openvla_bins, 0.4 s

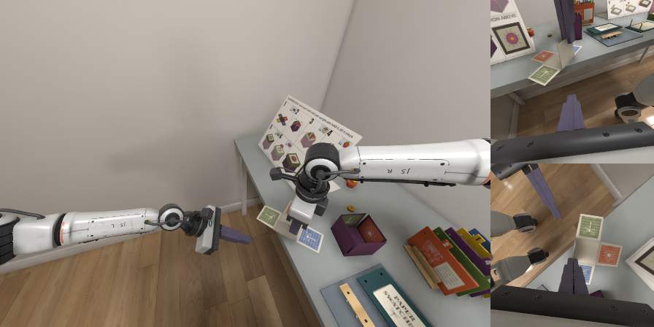R 147 195 488, -1 77 64, 54 -54 65, 0. L 3 257 551, 79 44 43, 5 65 -76, 0. Base. Camera 1315, 0 -76 -65

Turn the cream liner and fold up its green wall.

141 128 130 128 64 73 1 128 128 128 128 128 128 0 128 128 128
